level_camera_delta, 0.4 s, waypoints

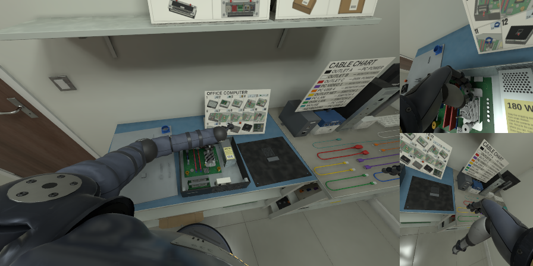R 513 354 107, 0 100 0, 37 0 93, 96, tips 15 -12 123, 21 106 124, 4 106 125, -13 107 122, -28 104 102. L 51 662 442, 11 99 -13, 62 -17 -76, 11, tips 17 -34 124, 23 -59 124, 6 -60 125, -10 -40 63, -21 -40 57. Base. Camera 727, 0 76 65, 100 0 0

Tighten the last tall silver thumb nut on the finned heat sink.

R500500500500500500500 L499499500508610503490t500469486i498514495m499516493r500500495l500500497
